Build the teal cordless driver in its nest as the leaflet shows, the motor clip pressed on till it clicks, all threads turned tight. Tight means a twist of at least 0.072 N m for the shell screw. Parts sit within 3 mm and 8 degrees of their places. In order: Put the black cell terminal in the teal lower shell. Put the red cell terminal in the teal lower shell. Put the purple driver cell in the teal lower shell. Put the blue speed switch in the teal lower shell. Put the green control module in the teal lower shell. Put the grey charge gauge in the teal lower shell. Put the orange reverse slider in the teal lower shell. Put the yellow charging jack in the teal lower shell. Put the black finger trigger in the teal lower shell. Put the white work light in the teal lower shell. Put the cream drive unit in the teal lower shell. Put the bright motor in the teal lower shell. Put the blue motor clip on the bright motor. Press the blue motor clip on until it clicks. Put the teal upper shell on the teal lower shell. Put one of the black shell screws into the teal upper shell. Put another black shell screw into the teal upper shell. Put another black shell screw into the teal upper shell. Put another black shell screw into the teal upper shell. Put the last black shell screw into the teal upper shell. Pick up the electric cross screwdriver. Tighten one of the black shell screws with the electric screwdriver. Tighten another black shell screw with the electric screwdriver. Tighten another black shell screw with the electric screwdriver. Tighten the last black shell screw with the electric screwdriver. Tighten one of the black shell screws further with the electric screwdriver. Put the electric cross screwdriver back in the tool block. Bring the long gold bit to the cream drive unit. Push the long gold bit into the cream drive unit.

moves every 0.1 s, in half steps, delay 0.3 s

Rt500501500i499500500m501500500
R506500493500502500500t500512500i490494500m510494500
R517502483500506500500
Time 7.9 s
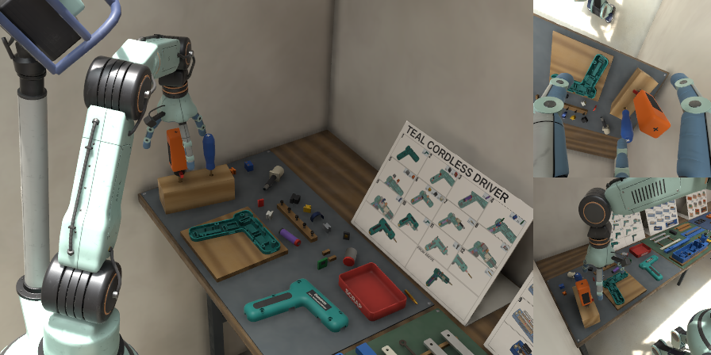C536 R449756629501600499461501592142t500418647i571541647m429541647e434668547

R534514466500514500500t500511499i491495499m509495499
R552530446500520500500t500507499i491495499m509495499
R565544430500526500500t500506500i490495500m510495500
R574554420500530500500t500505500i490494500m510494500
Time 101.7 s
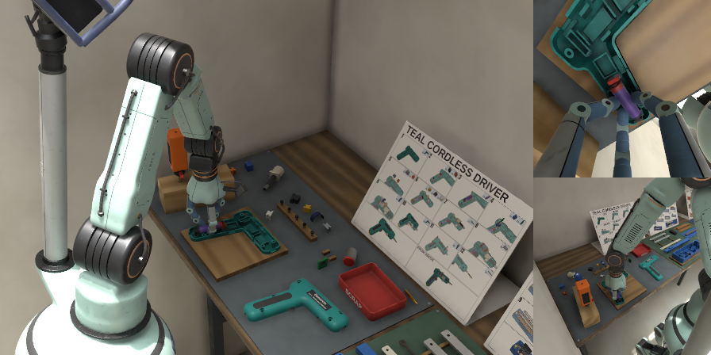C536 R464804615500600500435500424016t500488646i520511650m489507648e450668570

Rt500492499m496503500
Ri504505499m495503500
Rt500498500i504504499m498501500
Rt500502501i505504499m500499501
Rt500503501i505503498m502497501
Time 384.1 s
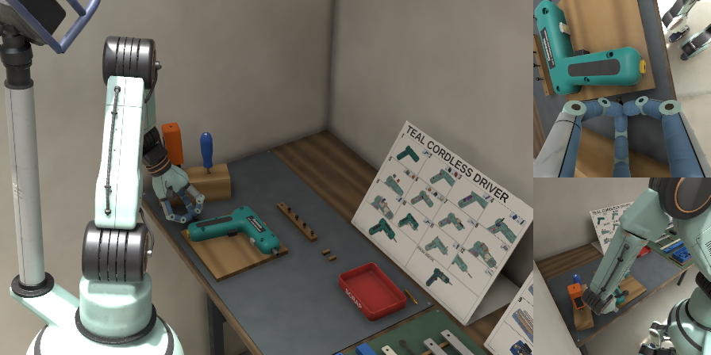C536 R454806625548587486417550524001t500493633i508505634m492503633e432677589

R505460492
R512454487500504500500
R524456478501510502500
R537464469501516504500
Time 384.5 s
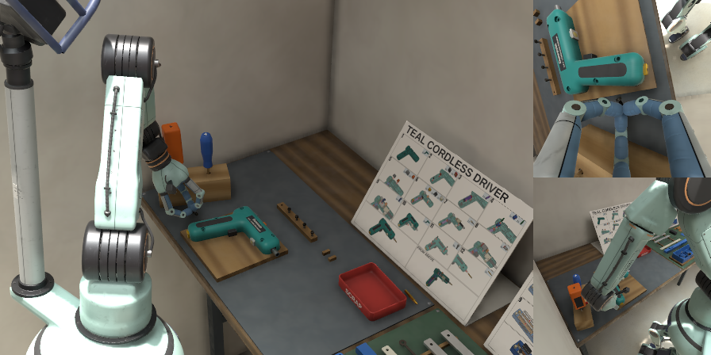C536 R454800624548587486417550525001t500493633i508505634m492503633e432674585

R550478462504522505500
R557490459503526503500
R560496456501528504500
R558498456501526504500
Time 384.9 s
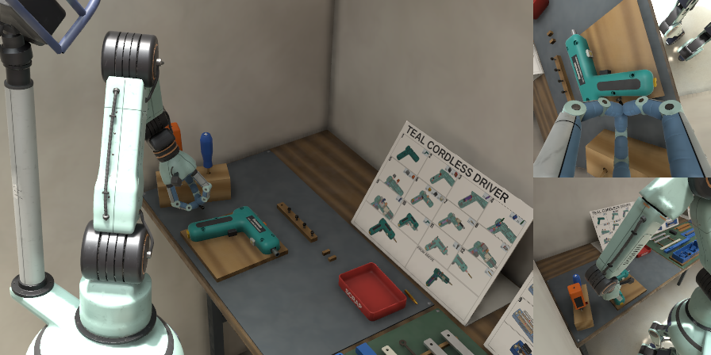C536 R461792618545588483419548533001t500493633i508505634m492503633e435669576

R558500456501526502500
R558500456501528502500
R560500456501528502500
R558500456498526501500
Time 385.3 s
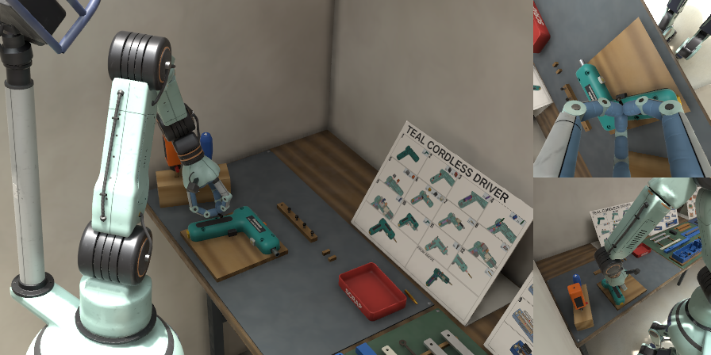C536 R473791608538590476425544550001t500493633i508505634m492503633e441666570

R559502458498526501500
R561502458498528501500
R560500456497528499500
R558500456497526499500
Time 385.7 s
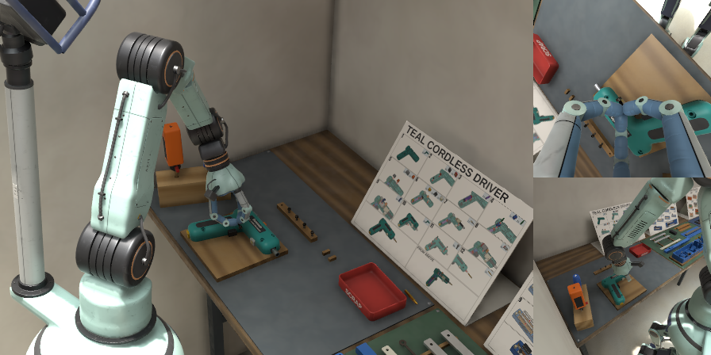C536 R486791598530590469437543564001t500493633i508505634m492503633e446666567

R558504456497526499500
R559510458497526497500
R557518459497526497500
R554526462497524497500
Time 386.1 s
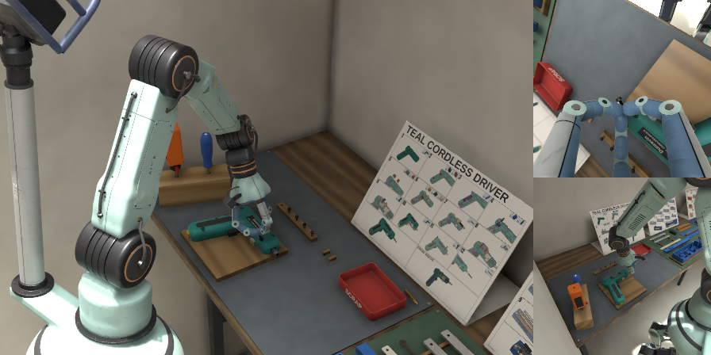C536 R499791588523590462451544575001t500493633i508505634m492503633e452667566

R548534464495522498500
R542536469495518498500
R535534474497516497500
R530532478497514497500
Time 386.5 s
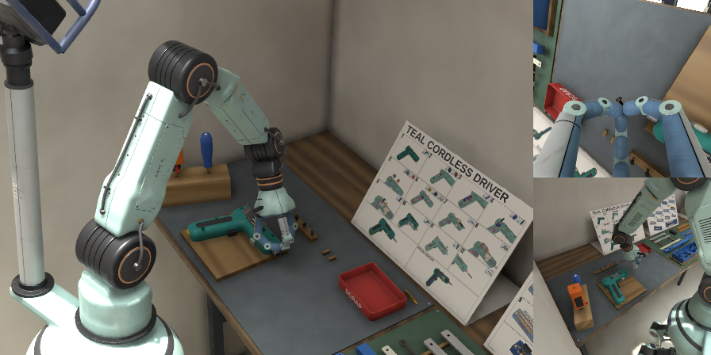C536 R511796579516589457467546582001t500493633i508505634m492503633e461671568

R523526483499510496500
R518522487499508498500
R512514491499506498500
R509508495
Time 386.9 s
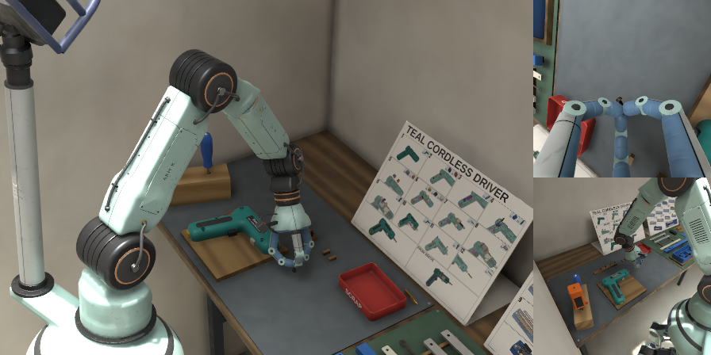C536 R518803573512587452478549584001t500493633i508505634m492503633e470677571

hold
R502502499
hold
hold
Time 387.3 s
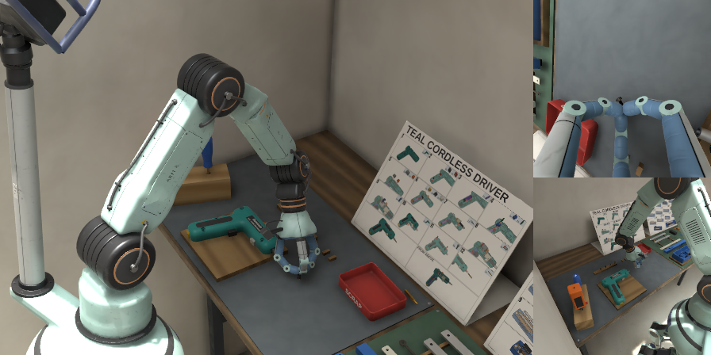C536 R521806571511587452481550585001t500493633i508505634m492503633e473680571

R498502501
R497508499498500501500
R497512499
R498514501
R498516501
